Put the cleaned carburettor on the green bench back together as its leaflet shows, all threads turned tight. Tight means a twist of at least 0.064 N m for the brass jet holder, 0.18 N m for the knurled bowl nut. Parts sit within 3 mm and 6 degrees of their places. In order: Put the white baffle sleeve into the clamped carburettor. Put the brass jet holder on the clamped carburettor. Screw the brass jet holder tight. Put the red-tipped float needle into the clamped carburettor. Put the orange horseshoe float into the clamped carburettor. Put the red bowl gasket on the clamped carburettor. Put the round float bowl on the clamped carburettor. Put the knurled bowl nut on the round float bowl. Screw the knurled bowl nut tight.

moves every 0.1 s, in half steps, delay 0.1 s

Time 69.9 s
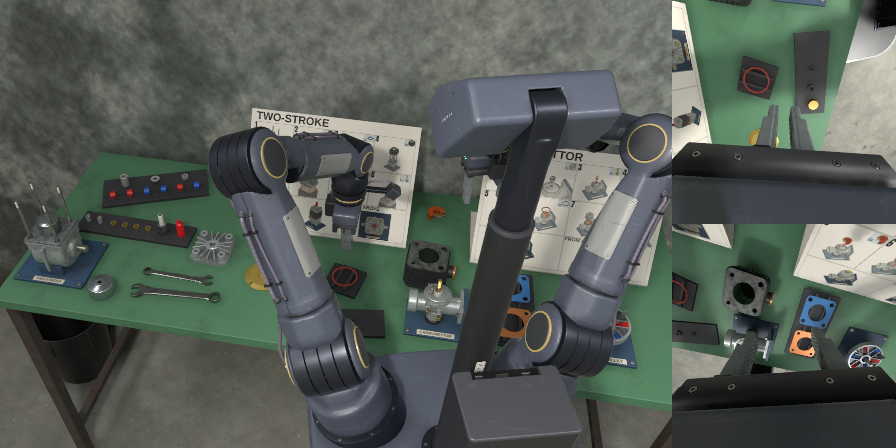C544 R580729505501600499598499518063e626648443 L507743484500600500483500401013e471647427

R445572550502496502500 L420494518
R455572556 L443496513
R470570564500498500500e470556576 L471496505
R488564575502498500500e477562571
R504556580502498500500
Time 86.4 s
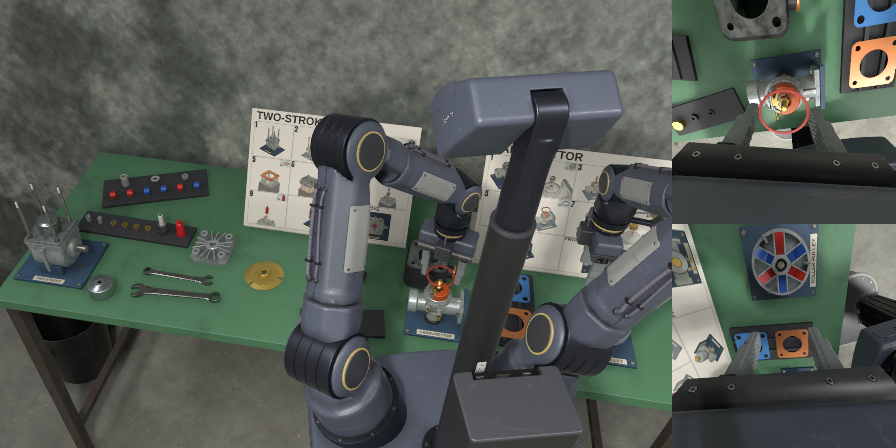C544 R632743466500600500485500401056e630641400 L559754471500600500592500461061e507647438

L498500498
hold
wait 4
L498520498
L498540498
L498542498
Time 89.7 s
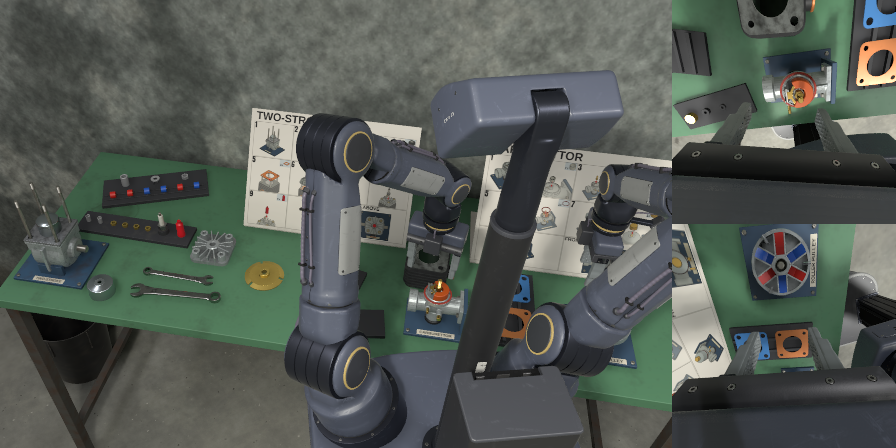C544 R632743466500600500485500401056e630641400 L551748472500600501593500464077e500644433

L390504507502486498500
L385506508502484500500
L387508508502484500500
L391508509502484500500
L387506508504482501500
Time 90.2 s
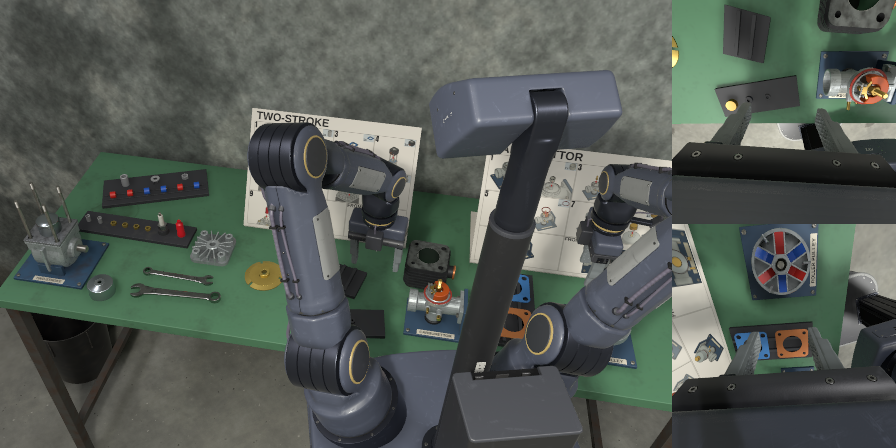C544 R632743466500600500485500401056e630641400 L522749475501600503597500476077e484642424

L389506509504482501500
L389506509504482501500
L389508509504480501500
L389506509504480501500
L389506509504480501500
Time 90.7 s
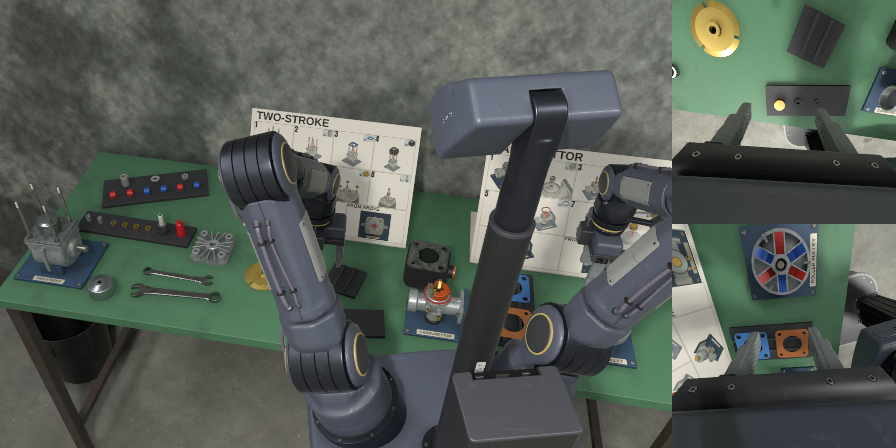C544 R632743466500600500485500401056e630641400 L495751477501600506600500491077e475642416

L389506511504480501500
L387508510504478501500
L391508509504478501500
L392506507504480503500
L389506509504480503500
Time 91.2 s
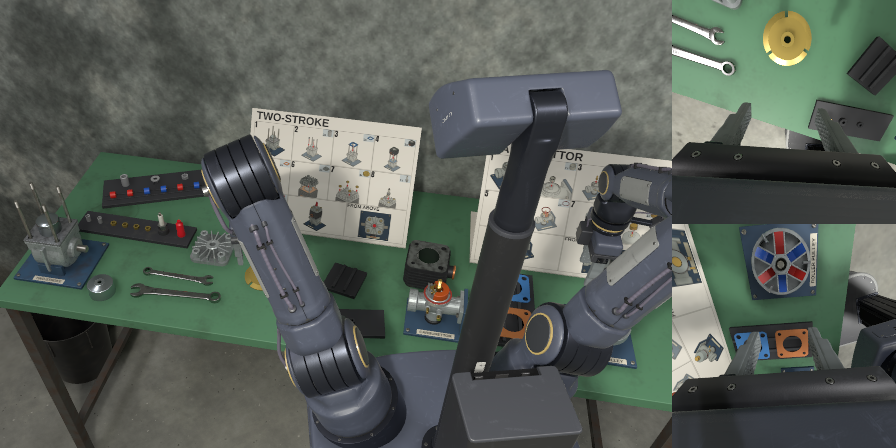C544 R631743466500600500485500401056e630641400 L462753481499600509599499513077e469644416

L391506509504480501500
L387508508504480503500
L387506508504480503500
L391506509504480503500
L390506507504480503500
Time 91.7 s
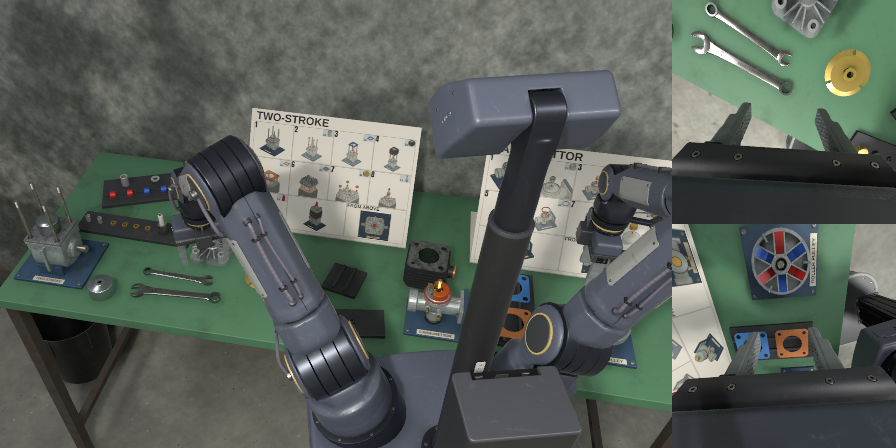C544 R631743466500600500485500401056e630641400 L431755484496599512595500531077e462649422

L392506507504482503500
L389506509504484501500
L387506508504484503500
L387508508502484502500
L393510509502486502500
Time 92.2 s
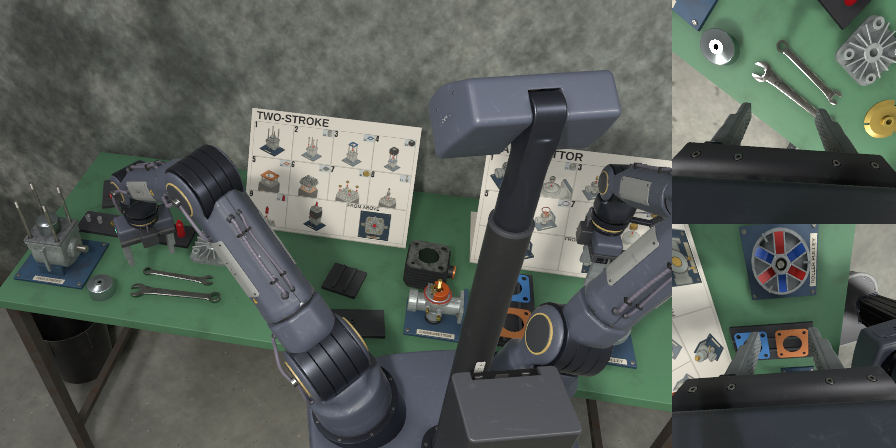C544 R631742466500600500485500401056e630641400 L401757486493599513588500547077e452659430

L393516509504488503500
L399532508504490503500
L412548506502490502500
L445550503502492502500
L473542502
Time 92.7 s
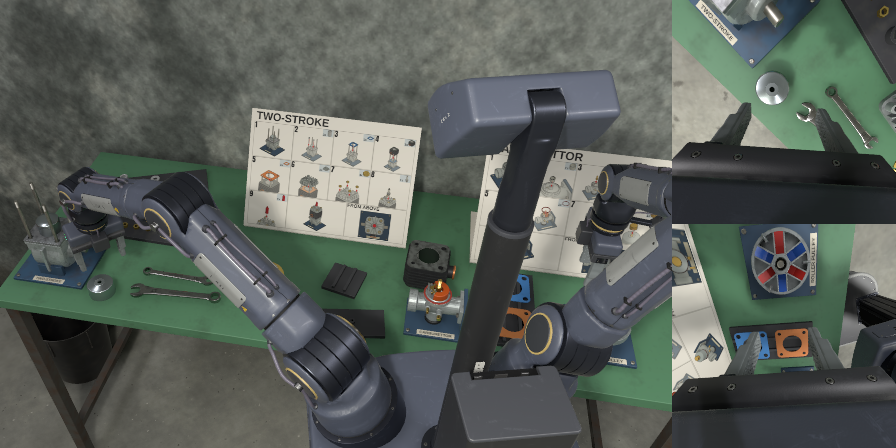C544 R631742466500600500485500401056e630641400 L376763489491599514583500555077e439680437

L490526500502498502500
L498512500
L500504500
hold
L502498498
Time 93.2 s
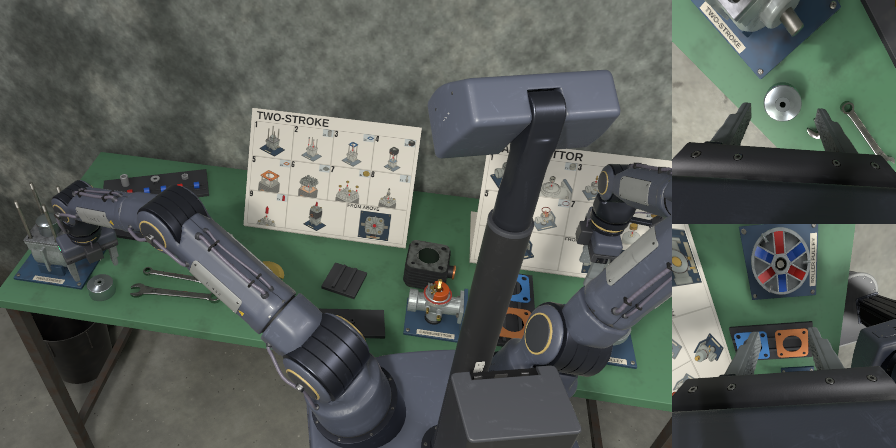C544 R631742466500600500485500401056e630641400 L370772489490598514582500558077e436686439

hold
hold
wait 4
L502496498
hold
hold
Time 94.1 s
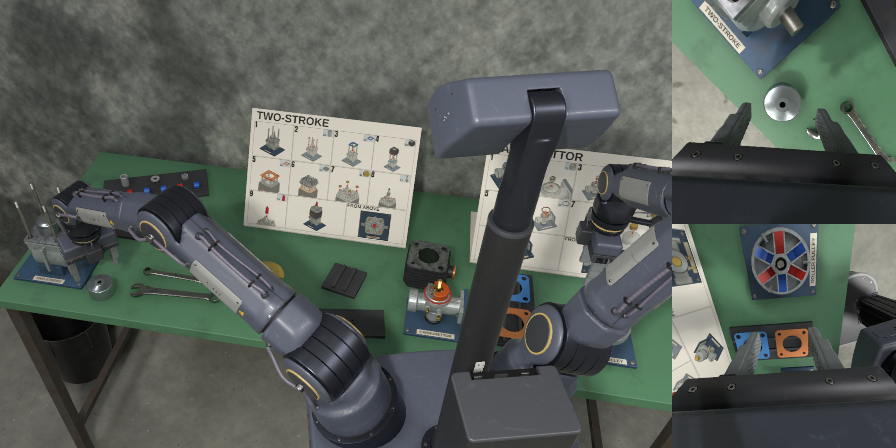C544 R631742466500600500485500401056e630641400 L370772489490598514582500558077e436686439

hold
L500524498
L500550498
L500558498
L500554498
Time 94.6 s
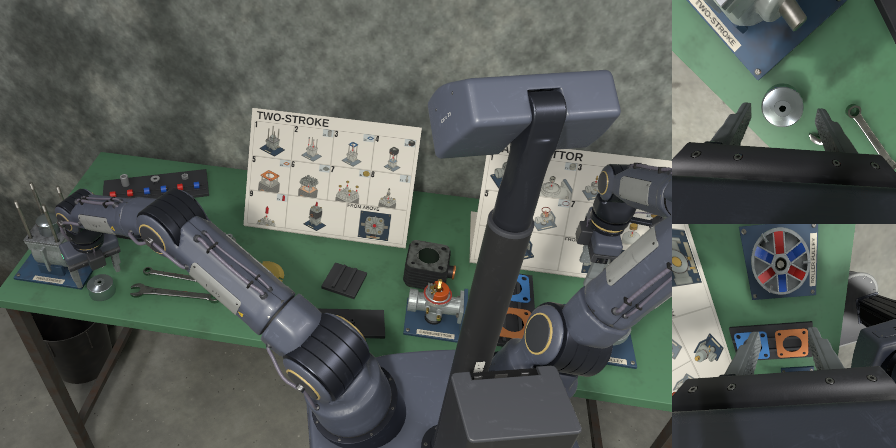C544 R631742466500600500485500401056e630641400 L370779489490598514582500558077e435689439

L500540498
L502528498
L502512498500500500500
hold
hold
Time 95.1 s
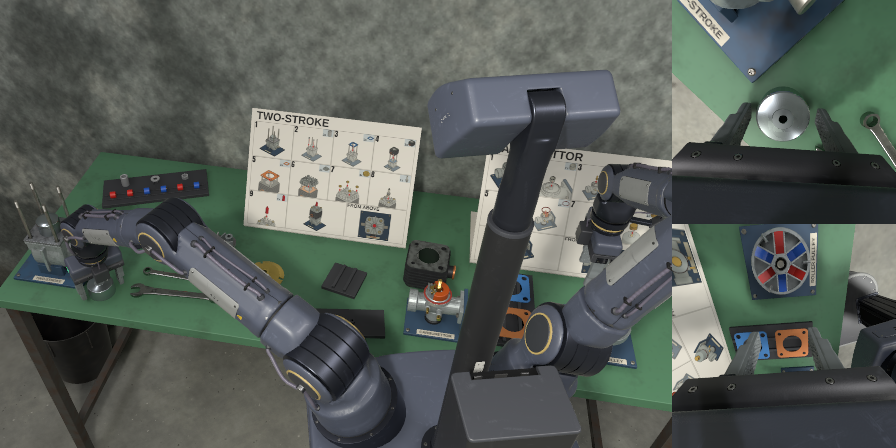C544 R631742466500600500485500401056e630641400 L370788489490598514582500558077e433694441

hold
L500498498500500500479
hold
hold
hold
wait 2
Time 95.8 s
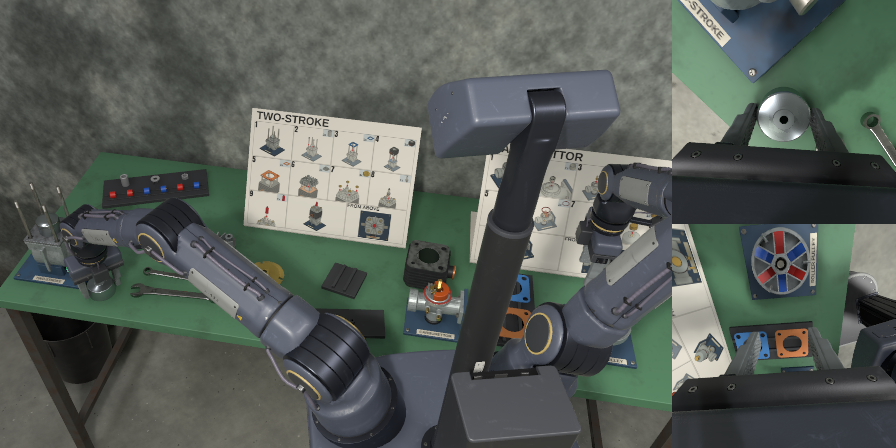C544 R631742466500600500485500401056e630641400 L370788489490598514582500558059e433695441

hold
L502498500500500500496
hold
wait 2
L502474498
L505448497
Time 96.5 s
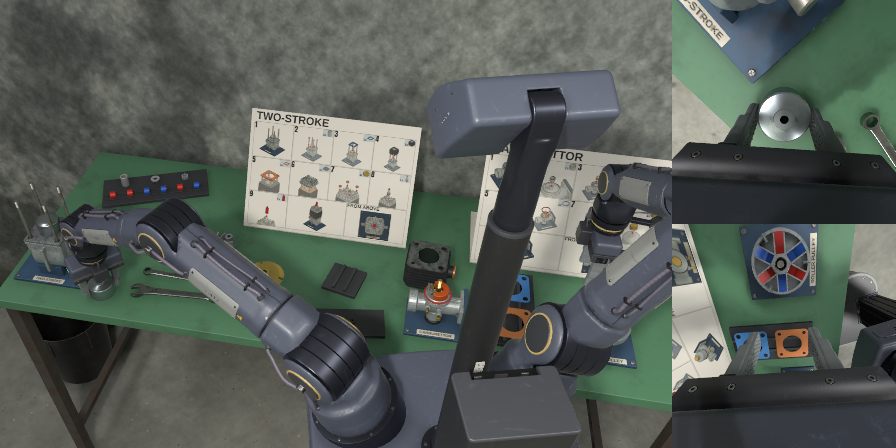C544 R631742466500600500485500401056e630641400 L370788489490599514582500558059e433695441

L517422497
L535414495
L564418494
L587438489
L599460489
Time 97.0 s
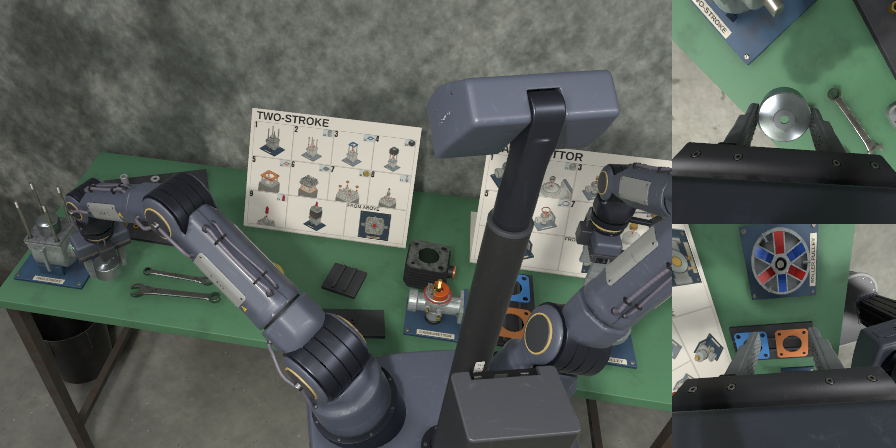C544 R631742466500600500485500401056e630641400 L380768488490598514582500558059e440678437

L607474489
L607482489
L609484489
L609486489
L609486489
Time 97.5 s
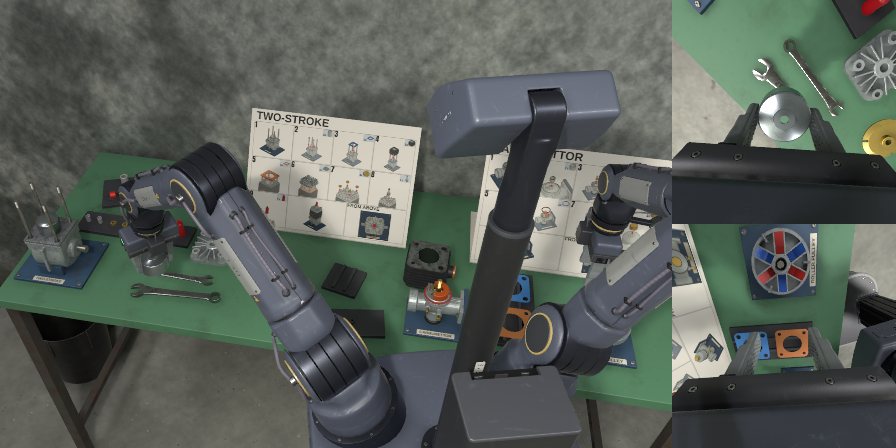C544 R631742466500600500485500401056e630641400 L405763486490598514582500558059e454659431

L607486489
L605486488
L609486487
L609486487
L607486489
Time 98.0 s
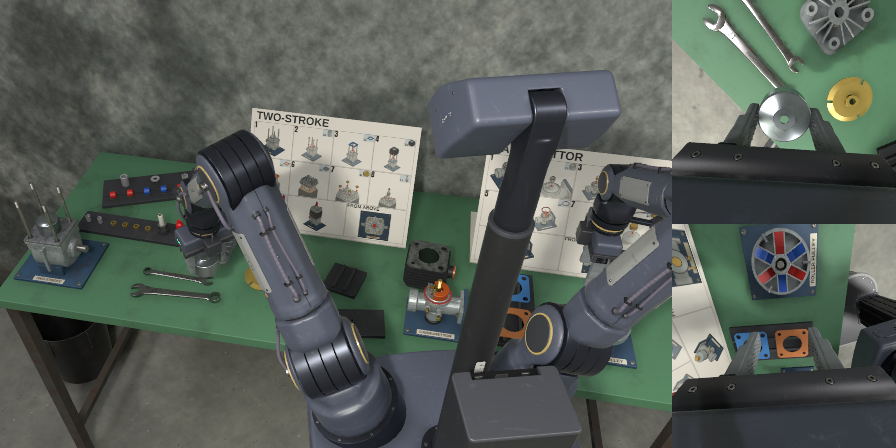C544 R631742466500600500485500401056e630641400 L437759483489598514581500558059e467648424

L605486488
L605486490
L605486488
L609486489
L607486489
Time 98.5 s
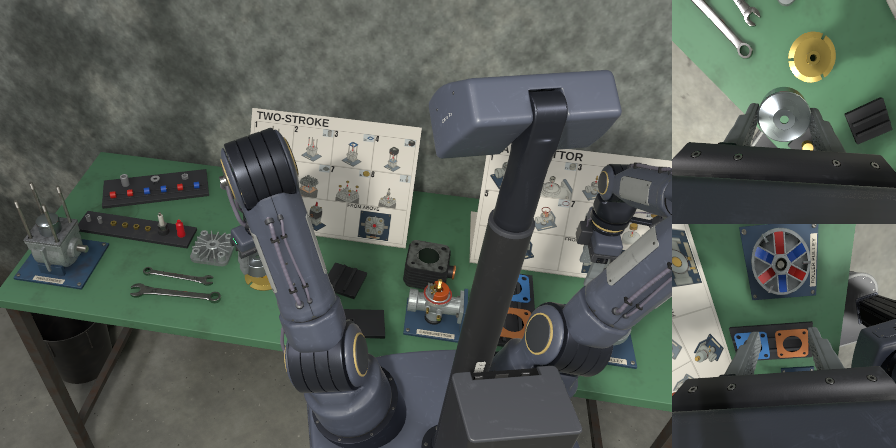C544 R631743466500600500485500401056e630641400 L466756480489598514582501558059e476642418

L607486489
L609486487
L609486487
L605486488
L607486489500500498500
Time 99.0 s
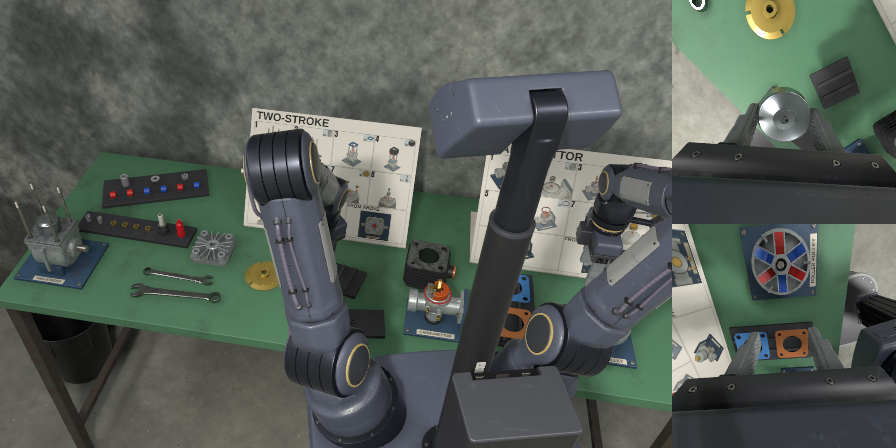C544 R632743466500600500485500401056e630641400 L495752477489598514582501558059e484639416

L605486488
L607486489
L609486489e542500517
L607486489
L607486489
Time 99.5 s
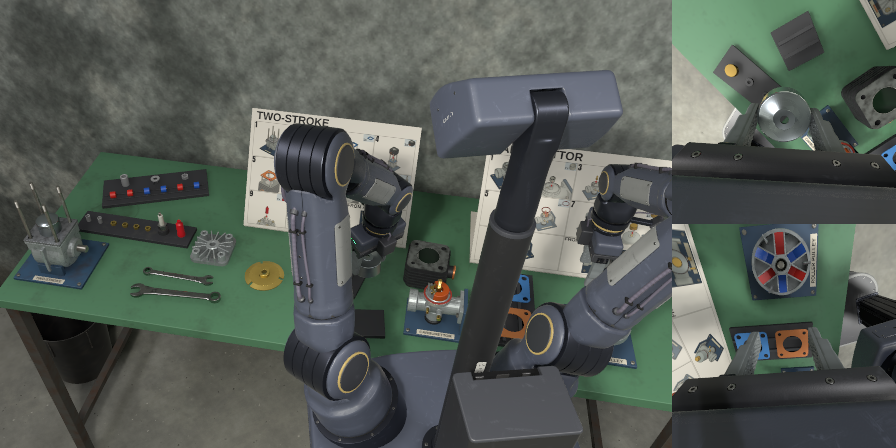C544 R632743466500600500485500401056e630641400 L523749475489598514581500558059e495639418

L607488489
L605490488
L603494488
L593500488
L566512492
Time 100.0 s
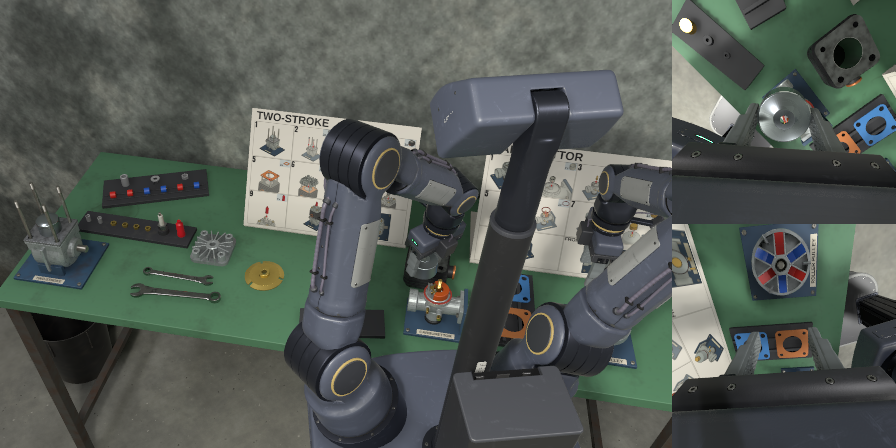C544 R632743466500600500485500401056e630641400 L552747472489598514581501558059e510640422

L533520495
L512518498
L504508499
L500502498
hold
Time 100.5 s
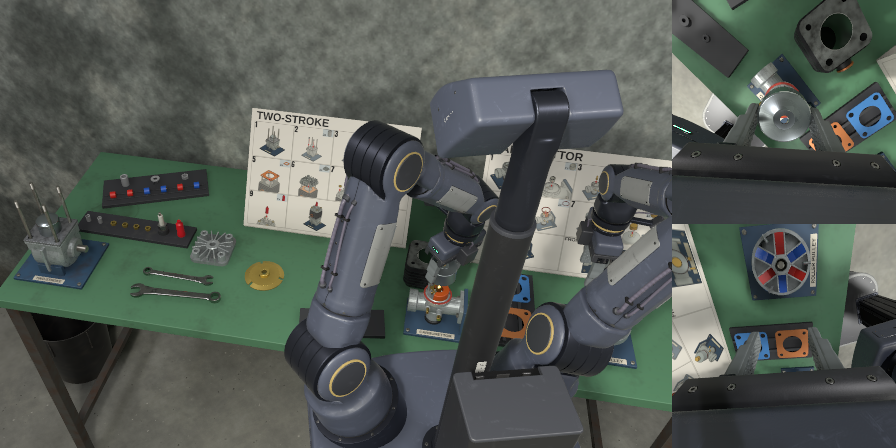C544 R632743466500600500485500401056e630641400 L560751471490598514582500558059e519643425

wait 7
L496500497
hold
hold
L496498497
hold
L498502498
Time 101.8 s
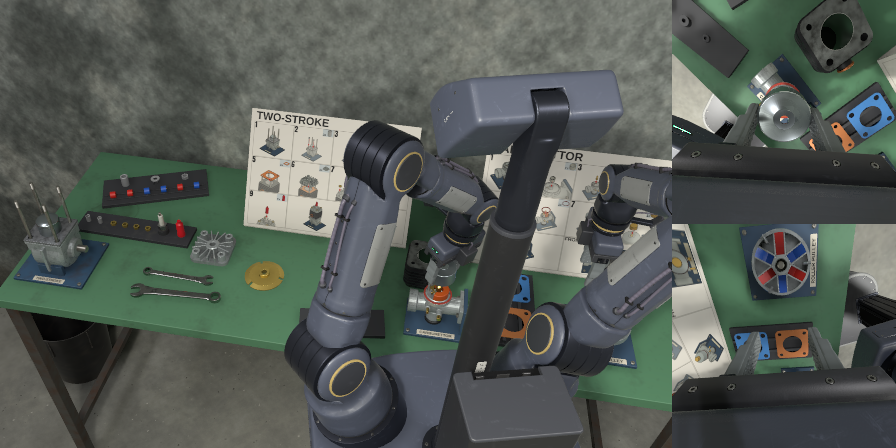C544 R632743466500600500485500401056e630641400 L559751471490598514582500558059e519643425

L498518498
L498536498
L498544498
L498540498
L498532498
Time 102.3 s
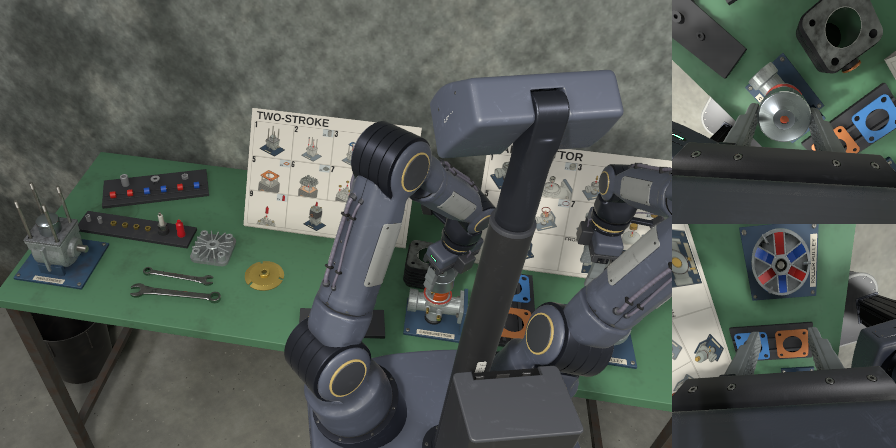C544 R632743466500600500485500401056e630641400 L559757471490598514582500558059e522645427

L498522498
L498518498
L498516498
L498510498
L498502498
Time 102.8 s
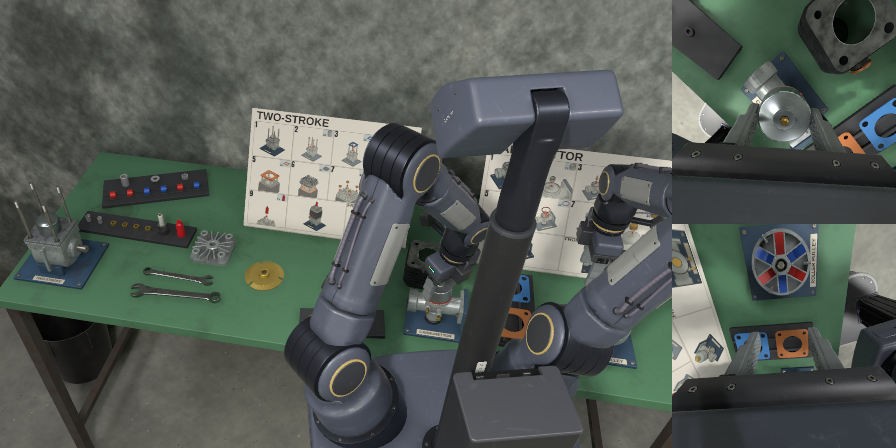C544 R632743466500600500485500401056e630641400 L559764471490598514582500558059e526647430

hold
hold
L498502498500500500514
hold
hold
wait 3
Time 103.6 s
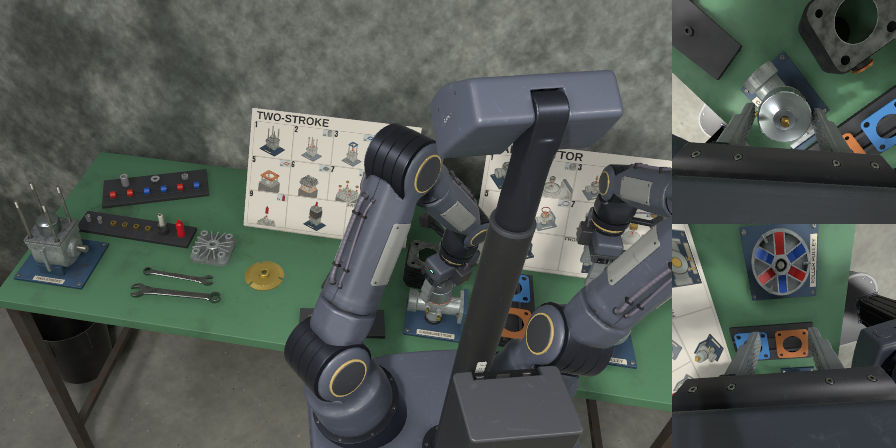C544 R632743466500600500485500401056e630641400 L559765471490598514582500558073e527647430

hold
hold
L498472498
L498446498500500498468
L494432497500498498500
L485436496500494500500
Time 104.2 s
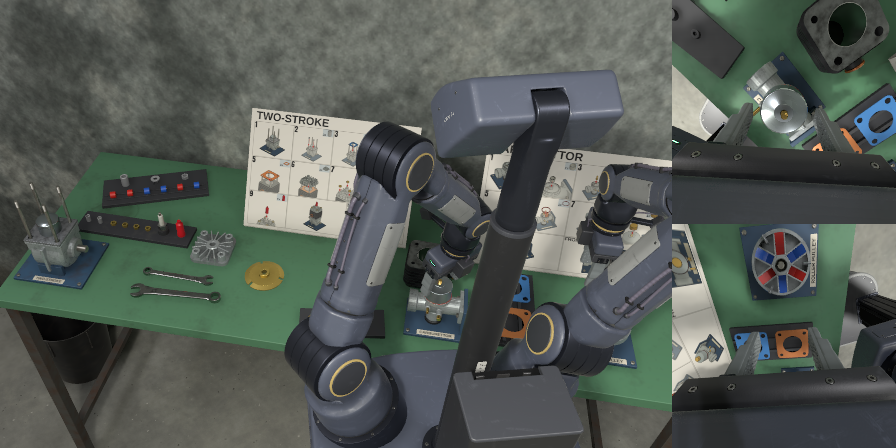C544 R632743466500600500485500401056e630641400 L559758471490599514581500558070e523645428

L460458496498490500500
L432486493496486497500
L410510492495480495500
L402524491493478495500
L400534490493476495500
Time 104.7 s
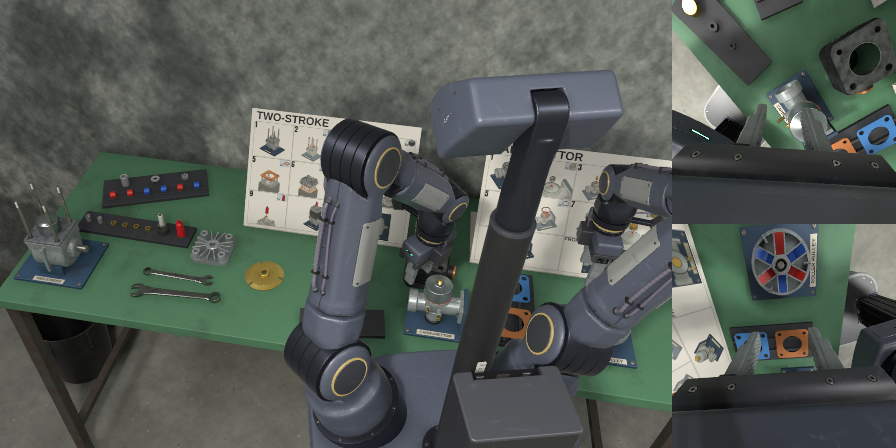C544 R632743466500600500485500401056e630641400 L544752470491599510573500568041e511640423

L402536491495474495500
L400538490495474493500
L402536491495474493500
L402538491495476493500
L402538493497478495500
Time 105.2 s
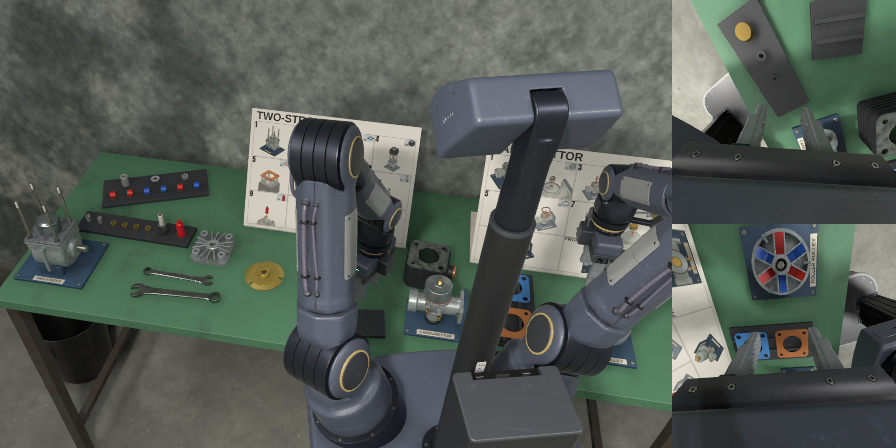C544 R632743466500600500485500401056e630641400 L518762468496600503555500583041e498641425

L402536493499480496500
L408534492499482496500
L426528492498488498500
L452518494498494498500
L472510498
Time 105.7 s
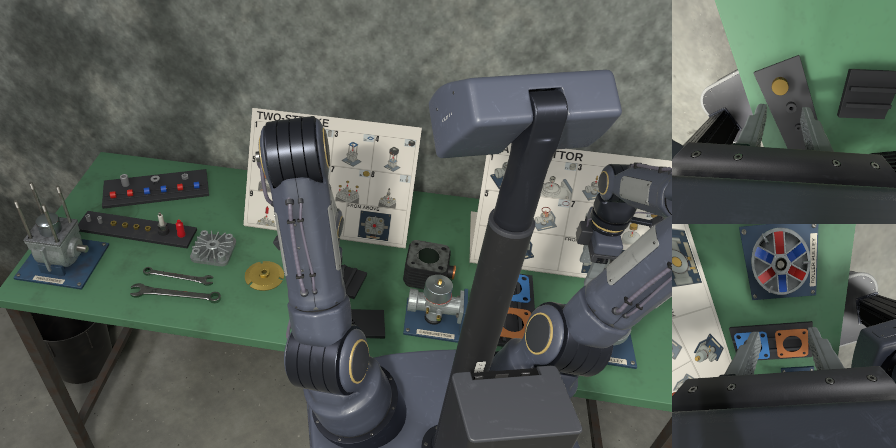C544 R631743466500600500485500401056e630641400 L495771466500600500542500591041e487643430

L484504499
hold
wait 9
L500500498
hold
hold
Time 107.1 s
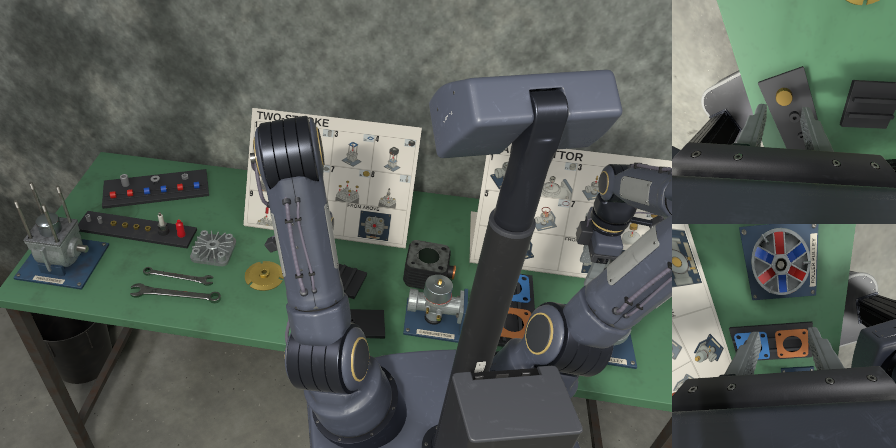C544 R632743466500600500485500401056e630641400 L492772467500600500542500591041e485644431

L500498498
L500502498
L500522498
L500544498
L500552498
L500548498
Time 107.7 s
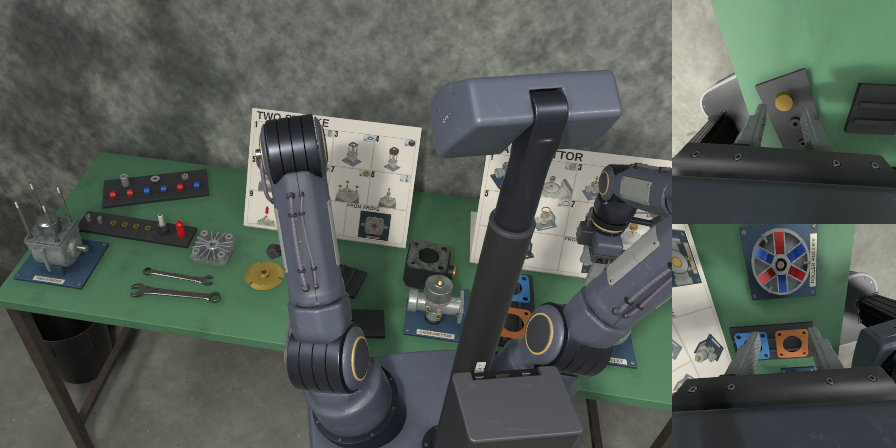C544 R632743466500600500485500401056e630641400 L493779466500600500542500591041e486647436

L500538498
L500526498
L500512498502500502500
hold
L498500498500500500500
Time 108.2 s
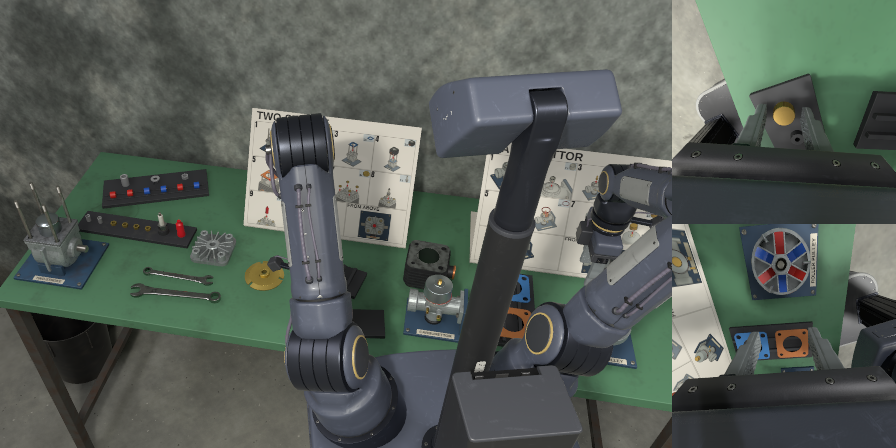C544 R631743466500600500485500401056e630641400 L493787466499600500542500591041e489652446

hold
hold
L500498500500500500479
hold
hold
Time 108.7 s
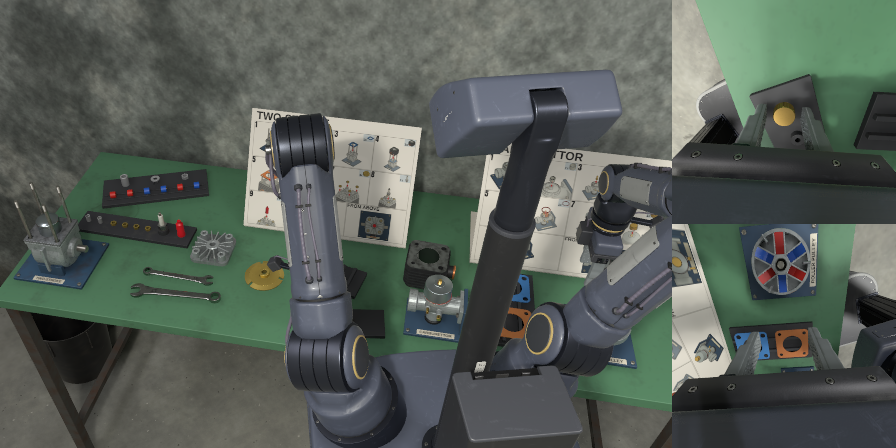C544 R632743466500600500485500401056e630641400 L493787467500600500541500591041e489652446

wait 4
L500500498500500500494
hold
hold
L502474498500494500500
L510448500502486500500e494466448
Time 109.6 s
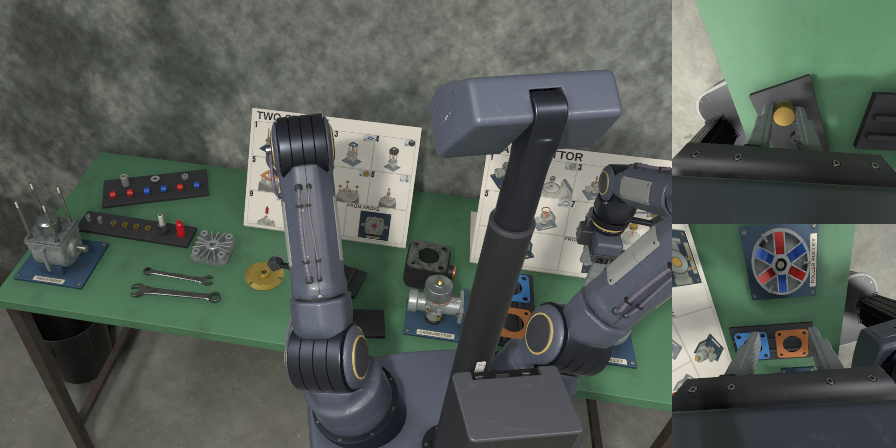C544 R632743466500600500485500401056e630641400 L493786466500600500541501591025e489652446

L533428499502474500500e509458433
L557420501500464500500e529458430
L580426505500456500500
L594438507500450498500
L602450506500444498500
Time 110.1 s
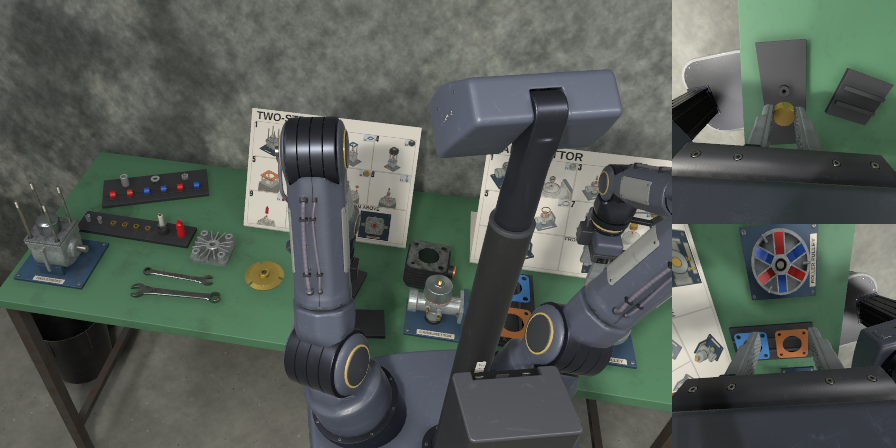C544 R632743466500600500485500401056e630641400 L504769467499600501516500599025e494642429

L604456506500442498500
L607458505500442500500
L605460504500444500500
L604460506500446498500
L604462506500450498500
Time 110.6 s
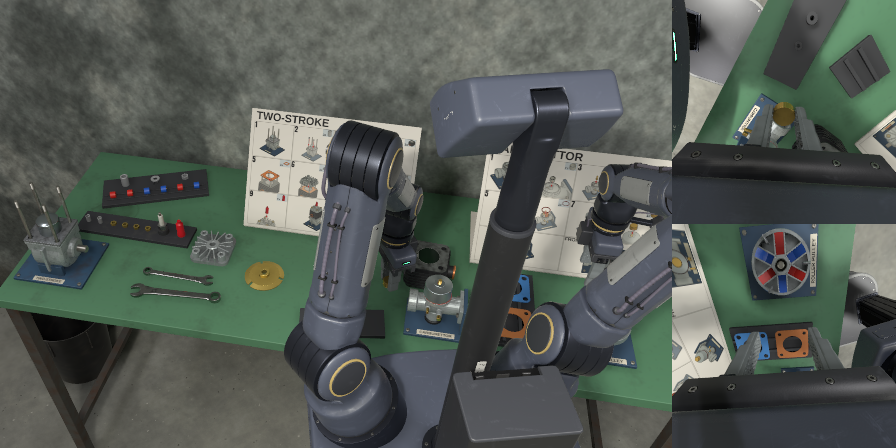C544 R632743466500600500485500401056e630641400 L535756469499600500460499592025e512640421

L602466506500456498500
L594476505500464500500
L564496502500478500500e558518491
L536512502500490498500e543516497
L514512500
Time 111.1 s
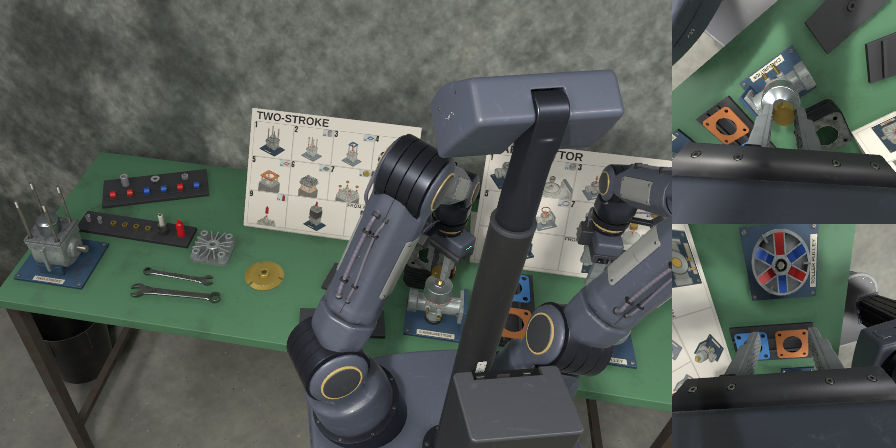C544 R632743466500600500485500401056e630641400 L558751471499600500433499574025e529643417

L504506499
L500502498
hold
hold
hold
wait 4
